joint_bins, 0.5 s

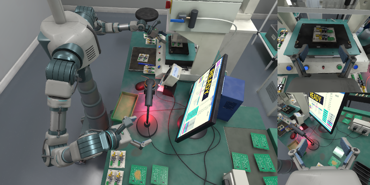R joints -12 40 56 128 -85 87 -21, 353 -423 1143, 73 50 -46, 52 -85 -8, 96. L joints -5 47 7 105 -130 36 -1, 542 453 961, 89 -11 -44, -12 -99 0, 89. Torso joints 429. Base. Camera 344 -741 1759, -1 63 -78, 100 1 0

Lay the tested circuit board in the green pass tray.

128 128 128 128 128 128 128 255 135 124 124 123 122 130 130 238 128 128 128 128
